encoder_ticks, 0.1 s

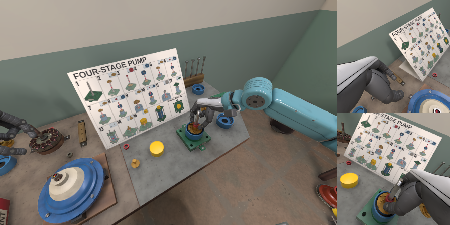R joints 51 61 -40 124 68 -62 36, 476 -185 95, -10 32 -94, 93 37 3, 17, tips 16 23 124, 16 67 125, 6 44 66. L joints 19 134 -19 136 112 -14 40, 419 300 202, 0 -34 -94, -100 0 0, 19, tips 15 -23 124, 15 -70 125, 7 -43 74. Torso joints 227. Base. Camera 181 -16 482, 68 -14 -72, -20 -98 0
2623,2737,1588,3460,2823,1344,2459,17,16,23,124,16,67,125,6,44,66,2265,3570,1832,3601,3322,1891,2500,19,15,-23,124,15,-70,125,7,-43,74,227,0,0,2048

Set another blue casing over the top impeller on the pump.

2623,2737,1588,3460,2823,1344,2459,20,15,22,124,15,70,125,6,44,71,2265,3570,1832,3601,3322,1891,2500,19,14,-22,124,15,-70,125,7,-43,74,227,0,0,2048
